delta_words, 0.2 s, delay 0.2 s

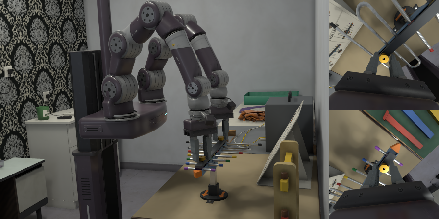R 97 347 1195, 0 100 -1, -91 0 -42, 32. L 194 349 1458, 0 100 0, -98 0 -21, 32. Base. Camera 535, -1 16 99, 100 6 0

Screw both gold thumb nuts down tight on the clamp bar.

R right 0 ccw 11 L down 1 ccw 11 B500500500
